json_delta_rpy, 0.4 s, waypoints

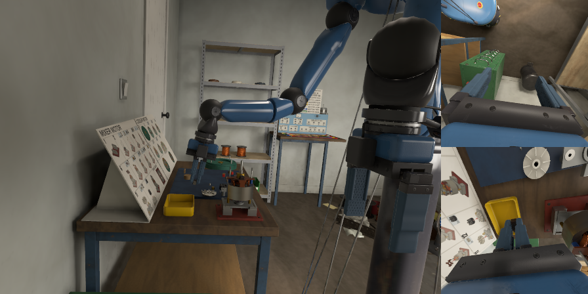R 593 -26 98, 18 7 -98, -98 2 -18, 11. L 346 510 201, 0 0 -100, 0 100 0, 94. Base. Camera 589 848 350, -8 -98 -16, -100 7 6

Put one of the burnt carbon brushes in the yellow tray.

{"right": {"position": {"x": 37.5, "y": -4.3, "z": -37.4}, "rotation": {"roll": 0.8, "pitch": -3.5, "yaw": 0.0}, "grip": 0.00}, "left": {"position": {"x": -0.1, "y": 0.0, "z": -0.1}}, "base": {"forward": -0.1, "left": -0.1, "turn_left": 0.0}}
